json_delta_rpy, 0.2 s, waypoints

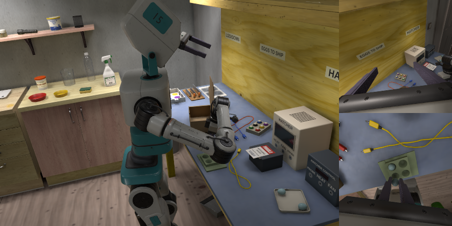R 305 -32 72, -28 7 -96, -27 -96 0, 25. L 368 293 485, 87 -27 -42, -34 -93 -12, 128. Base. Camera 141 -1241 859, 0 90 -43, 99 -4 -9

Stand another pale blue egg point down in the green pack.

{"right": {"position": {"x": -0.7, "y": 0.7, "z": -0.7}, "rotation": {"roll": 0.2, "pitch": 0.0, "yaw": -0.2}, "grip": 0.18}, "left": {"position": {"x": -0.1, "y": -0.2, "z": 0.2}}, "base": {"forward": -0.2, "left": -0.1, "turn_left": 0.0}}
